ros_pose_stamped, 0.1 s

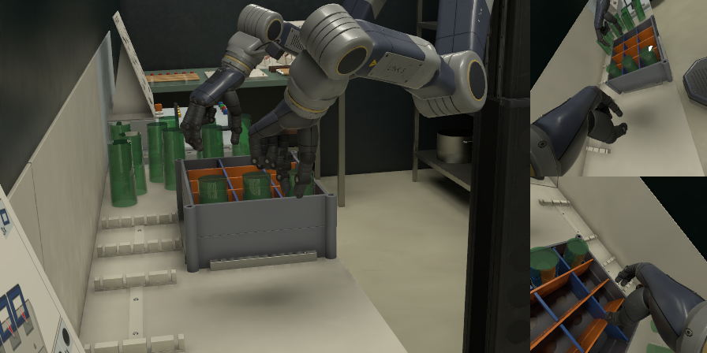R 533 82 178, -1 -1 -100, 94 34 -1, 61, tips 15 9 125, 24 85 125, 7 85 125, -10 40 66, -22 39 59. L 465 456 192, 0 0 -100, -42 91 0, 5, tips 15 -32 124, 16 -61 125, 6 -43 74, -10 -40 66, -21 -39 60. Base. Camera 653 1382 475, -15 -95 -27, -99 17 -3
right_pose: {position: {x: 0.5332, y: 0.0819, z: 0.1781}, orientation: {x: -0.574, y: -0.819, z: 0.004, w: 0.000}}
right_gripper: {position: 0.0615}
right_thumb: {thumb_x: 0.0153, thumb_y: 0.0085, thumb_z: 0.1247}
right_index: {index_x: 0.0241, index_y: 0.0848, index_z: 0.1252}
right_middle: {middle_x: 0.0067, middle_y: 0.0852, middle_z: 0.1253}
right_ring: {ring_x: -0.0099, ring_y: 0.0398, ring_z: 0.0659}
right_little: {little_x: -0.0216, little_y: 0.0390, little_z: 0.0593}
left_pose: {position: {x: 0.4650, y: 0.4559, z: 0.1917}, orientation: {x: -0.216, y: 0.976, z: -0.001, w: 0.000}}
left_gripper: {position: 0.0054}
left_thumb: {thumb_x: 0.0151, thumb_y: -0.0320, thumb_z: 0.1237}
left_index: {index_x: 0.0158, index_y: -0.0614, index_z: 0.1251}
left_middle: {middle_x: 0.0061, middle_y: -0.0435, middle_z: 0.0739}
left_ring: {ring_x: -0.0100, ring_y: -0.0404, ring_z: 0.0658}
left_little: {little_x: -0.0214, little_y: -0.0388, little_z: 0.0596}
base: {forward: 0.0000, left: 0.0000, turn_left: 0.000}

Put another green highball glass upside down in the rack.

right_pose: {position: {x: 0.5609, y: 0.0507, z: 0.1777}, orientation: {x: -0.637, y: -0.771, z: 0.004, w: -0.002}}
right_gripper: {position: 0.0619}
right_thumb: {thumb_x: 0.0154, thumb_y: 0.0089, thumb_z: 0.1247}
right_index: {index_x: 0.0241, index_y: 0.0842, index_z: 0.1252}
right_middle: {middle_x: 0.0066, middle_y: 0.0846, middle_z: 0.1254}
right_ring: {ring_x: -0.0099, ring_y: 0.0397, ring_z: 0.0659}
right_little: {little_x: -0.0212, little_y: 0.0395, little_z: 0.0590}
left_gripper: {position: 0.0051}
left_thumb: {thumb_x: 0.0151, thumb_y: -0.0318, thumb_z: 0.1237}
left_index: {index_x: 0.0149, index_y: -0.0604, index_z: 0.1249}
left_middle: {middle_x: 0.0065, middle_y: -0.0435, middle_z: 0.0734}
left_ring: {ring_x: -0.0100, ring_y: -0.0403, ring_z: 0.0658}
left_little: {little_x: -0.0214, little_y: -0.0389, little_z: 0.0592}
base: {forward: 0.0001, left: 0.0000, turn_left: 0.000}
